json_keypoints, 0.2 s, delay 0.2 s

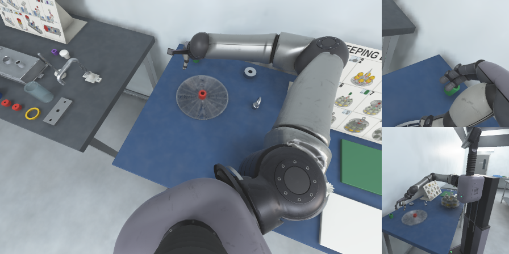R 582 -211 130, 15 23 -96, 89 -45 3, 52, tips 13 7 105, 20 73 106, 5 70 105, -8 33 55. Base. Head -24 67. Camera 104 -25 644, 36 -16 -92, -41 -91 0
{"arm": {"points": [564.3, -238.6, 245.5, 550.1, -194.7, 129.0, 614.2, -226.6, 131.2], "thumb": [12.8, 7.3, 104.6], "index": [20.0, 72.7, 105.7], "middle": [5.3, 70.3, 105.4], "ring": [-8.1, 33.4, 55.5]}, "base": [0.0, 0.0, 0.000], "head": [-0.418, 1.171]}

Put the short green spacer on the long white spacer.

{"arm": {"points": [606.4, -328.0, 205.1, 611.0, -271.4, 95.0, 661.6, -306.9, 96.2], "thumb": [12.8, 16.7, 103.6], "index": [20.0, 69.0, 104.7], "middle": [5.3, 65.5, 104.4], "ring": [-8.1, 34.4, 53.5]}, "base": [0.0, -0.1, 0.000]}
